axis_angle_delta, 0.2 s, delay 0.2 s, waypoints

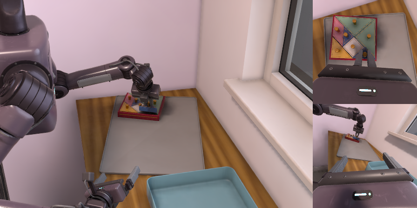R 296 -158 153, 54 84 -7, 78 -46 43, 110. L 521 374 81, 24 48 -84, 89 -45 0, 13. Base. Camera 137 -1140 959, 23 84 -49, 97 -26 1

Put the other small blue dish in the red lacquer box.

right position: 0.0 0.0 0.0; rotation: -0.20 -0.98 -0.02 0.1
left position: 0.0 0.1 -0.2; rotation: -0.01 0.03 1.00 3.2; gripper: 0.0
base: 0.0 0.0 0.0
